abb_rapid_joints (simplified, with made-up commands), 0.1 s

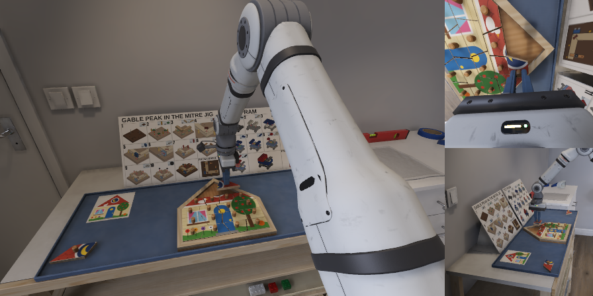R joints -4 46 92 0 41 -85, 650 44 74, 1 0 -100, 100 -1 1, 11. Torso joints 530. Camera 22 165 548, 87 -15 -47, -17 -98 -1
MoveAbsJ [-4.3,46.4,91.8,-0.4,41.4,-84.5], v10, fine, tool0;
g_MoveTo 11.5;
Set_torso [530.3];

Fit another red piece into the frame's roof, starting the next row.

MoveAbsJ [-4.3,46.7,91.8,-0.4,41.1,-84.5], v20, fine, tool0;
g_MoveTo 0.5;
